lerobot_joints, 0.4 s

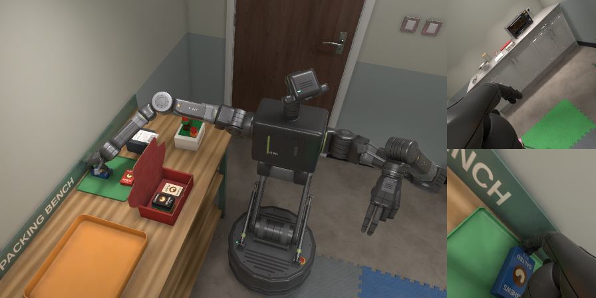R joints -21 105 -16 63 77 -55 76, 278 -846 30, -20 -1 -98, 3 -100 0, 90, tips 15 -6 124, 24 99 126, 7 99 125, -10 40 66, -21 39 60. L joints 108 67 -53 109 85 -93 31, 444 282 418, 21 -1 -98, -97 15 -21, 96, tips 15 12 123, 24 -106 124, 6 -106 125, -10 -40 66, -21 -39 60. Torso joints 254. Base. Camera 1175 45 1311, -68 -21 -70, -32 95 2
{"right_j1.pos": -20.6, "right_j2.pos": 105.0, "right_j3.pos": -15.7, "right_j4.pos": 63.5, "right_j5.pos": 77.2, "right_j6.pos": -55.3, "right_j7.pos": 76.1, "right_grip.pos": 94, "right_thumb_x.pos": 15.0, "right_thumb_y.pos": -5.6, "right_thumb_z.pos": 124.4, "right_index_x.pos": 23.6, "right_index_y.pos": 99.3, "right_index_z.pos": 125.6, "right_middle_x.pos": 6.6, "right_middle_y.pos": 99.3, "right_middle_z.pos": 125.4, "right_ring_x.pos": -9.8, "right_ring_y.pos": 40.0, "right_ring_z.pos": 65.7, "right_little_x.pos": -21.3, "right_little_y.pos": 38.8, "right_little_z.pos": 59.7, "left_j1.pos": 108.0, "left_j2.pos": 67.4, "left_j3.pos": -53.0, "left_j4.pos": 108.5, "left_j5.pos": 84.5, "left_j6.pos": -93.3, "left_j7.pos": 31.4, "left_grip.pos": 100, "left_thumb_x.pos": 15.2, "left_thumb_y.pos": 12.3, "left_thumb_z.pos": 123.0, "left_index_x.pos": 24.0, "left_index_y.pos": -105.5, "left_index_z.pos": 124.3, "left_middle_x.pos": 6.0, "left_middle_y.pos": -106.2, "left_middle_z.pos": 125.3, "left_ring_x.pos": -9.9, "left_ring_y.pos": -39.9, "left_ring_z.pos": 66.0, "left_little_x.pos": -21.2, "left_little_y.pos": -39.1, "left_little_z.pos": 59.9, "t1.pos": 253.8, "forward.pos": 0.0, "left.pos": 0.0, "turn_left.pos": 0.0}

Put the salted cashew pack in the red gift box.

{"right_j1.pos": -22.8, "right_j2.pos": 104.3, "right_j3.pos": -14.1, "right_j4.pos": 62.4, "right_j5.pos": 76.8, "right_j6.pos": -55.1, "right_j7.pos": 76.1, "right_grip.pos": 81, "right_thumb_x.pos": 15.0, "right_thumb_y.pos": -0.7, "right_thumb_z.pos": 124.3, "right_index_x.pos": 23.6, "right_index_y.pos": 91.8, "right_index_z.pos": 125.6, "right_middle_x.pos": 6.6, "right_middle_y.pos": 92.7, "right_middle_z.pos": 125.4, "right_ring_x.pos": -9.9, "right_ring_y.pos": 40.0, "right_ring_z.pos": 65.7, "right_little_x.pos": -21.0, "right_little_y.pos": 38.8, "right_little_z.pos": 59.8, "left_j1.pos": 108.0, "left_j2.pos": 67.5, "left_j3.pos": -53.0, "left_j4.pos": 108.5, "left_j5.pos": 84.5, "left_j6.pos": -93.2, "left_j7.pos": 31.4, "left_grip.pos": 100, "left_thumb_x.pos": 15.2, "left_thumb_y.pos": 12.1, "left_thumb_z.pos": 123.1, "left_index_x.pos": 24.0, "left_index_y.pos": -105.5, "left_index_z.pos": 124.3, "left_middle_x.pos": 6.0, "left_middle_y.pos": -106.2, "left_middle_z.pos": 125.3, "left_ring_x.pos": -10.0, "left_ring_y.pos": -39.8, "left_ring_z.pos": 65.7, "left_little_x.pos": -20.9, "left_little_y.pos": -39.2, "left_little_z.pos": 59.9, "t1.pos": 253.9, "forward.pos": -0.1, "left.pos": -0.2, "turn_left.pos": 0.0}
